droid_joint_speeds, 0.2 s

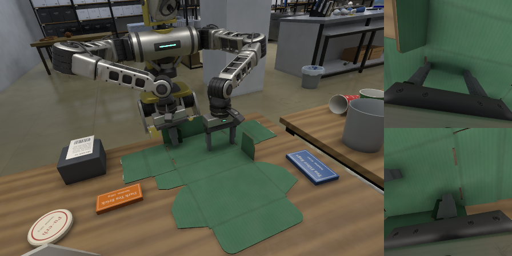R joints 99 30 -114 104 -91 64 -108, 430 -94 25, 7 6 -100, 3 -100 -5, 0. L joints 89 15 -104 74 -88 76 -121, 505 54 15, 1 0 -100, 1 -100 0, 80. Torso joints 330. Base. Camera 1047 -221 448, -82 26 -51, 35 94 -8

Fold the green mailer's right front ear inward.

[-0.04, -0.08, -0.01, 0.10, -0.09, -0.02, 0.20, 1.00, 0.00, 0.00, 0.00, 0.00, 0.00, 0.00, 0.00, 0.27, 0.000, 0.000, 0.000, 0.00]
